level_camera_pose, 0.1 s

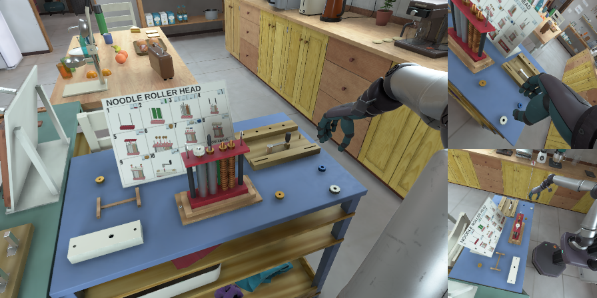R 289 444 590, 1 100 -3, -58 3 81, 40, tips 15 19 124, 21 75 126, 4 75 126, -13 75 122, -28 77 110. Base. Camera 645, -2 61 79, 100 3 0
R572611398501600497442503581040t500500500i500500500m500500500r500500500l500500500 B500500500

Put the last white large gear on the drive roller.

R583624398501600497442503582041
